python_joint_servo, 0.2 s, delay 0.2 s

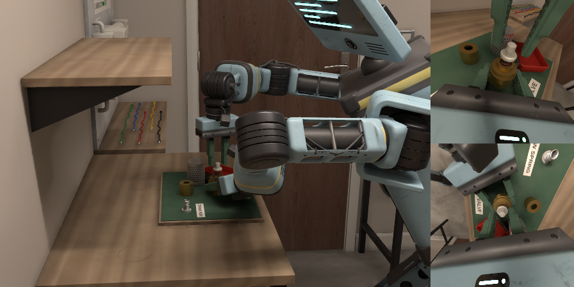R joints 126 5 -86 78 -85 95 -54, 521 31 954, 0 1 -100, 80 60 0, 28. L joints -49 146 50 125 -14 -44 -66, 521 32 884, 68 -63 -38, -68 -73 0, 49. Torso joints 366. Base. Camera 248 1393 1423, 19 -94 -29, -98 -20 0
right.servo_j([2.192, 0.096, -1.507, 1.366, -1.490, 1.656, -0.938])
right.gripper.move(0.028)
left.servo_j([-0.856, 2.546, 0.877, 2.187, -0.239, -0.771, -1.149])
left.gripper.move(0.049)
torso.move(0.366)
base.move(0.000, 0.000, 0.000)

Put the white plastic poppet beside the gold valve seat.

right.servo_j([2.188, 0.096, -1.510, 1.367, -1.493, 1.653, -0.938])
right.gripper.move(0.009)
left.servo_j([-0.856, 2.547, 0.876, 2.187, -0.238, -0.772, -1.150])
left.gripper.move(0.039)
